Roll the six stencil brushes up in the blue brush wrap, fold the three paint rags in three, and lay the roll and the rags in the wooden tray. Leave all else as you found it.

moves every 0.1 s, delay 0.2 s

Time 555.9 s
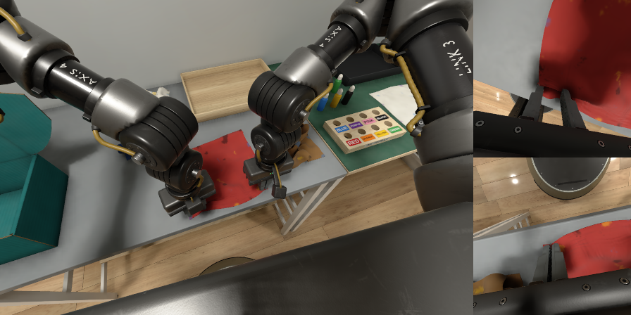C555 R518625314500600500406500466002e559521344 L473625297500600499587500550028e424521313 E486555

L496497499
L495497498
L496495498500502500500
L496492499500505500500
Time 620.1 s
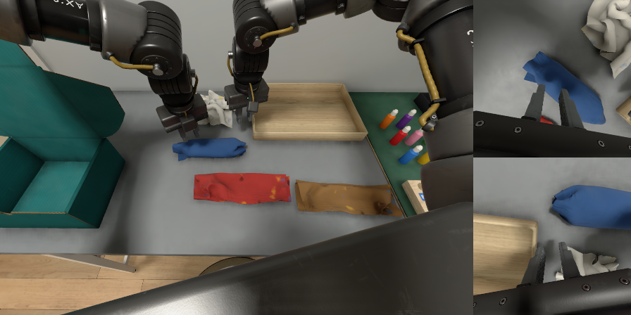C555 R505609365498600509404501471024e560515342 L465608349498599513591497541024e422510308 E486555

R491509510502512501500 L490510536504516502500
R492510509501510501500 L490511533504515502500
R493510508501509501500 L491511530504514502500
R494509507501508500500 L492510526504512502500e499517506
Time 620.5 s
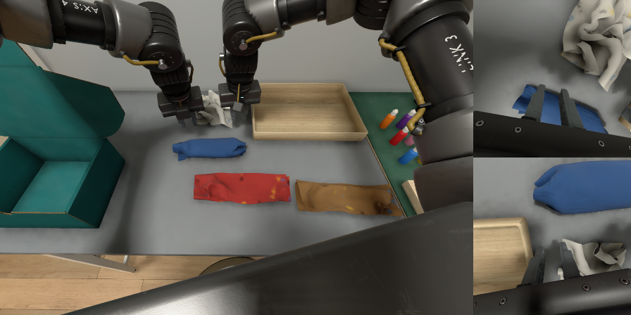C555 R501612369499599512401501487024e555519343 L462612364499598519598498519024e425514310 E486555

R495508505502507500500 L493508522503510501500e499517506
R495506504501505500500 L494507518502508501500e499515505
R496505503501504500500 L495505514502506501500e499513504
R498504503501503500500 L497504510502505501500e499510503
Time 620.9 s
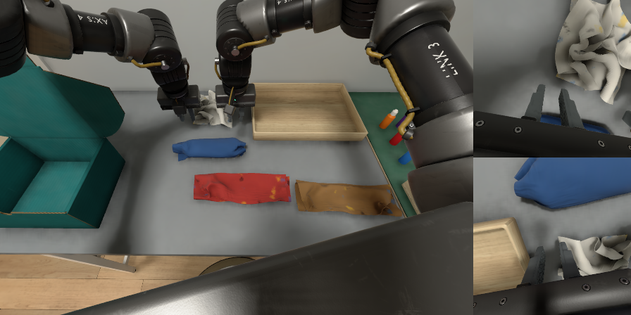C555 R498616371500599513400501497024e551522343 L459615374500597523600499504024e425520312 E486555

L499502506e499505501
Le500503501
L500500500
hold
